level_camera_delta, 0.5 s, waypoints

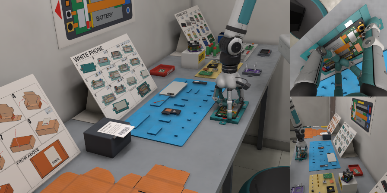R 302 558 1162, -1 100 0, -89 -1 46, 4, tips 0 -9 132, 103 -34 138, 7 8 133, -7 8 133, -101 -33 138. Base. Camera 576, -2 39 92, 100 6 0

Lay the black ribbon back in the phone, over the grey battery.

R500503500501499500498t500500499i505498496m499500499r501500499l497498497 B500500500
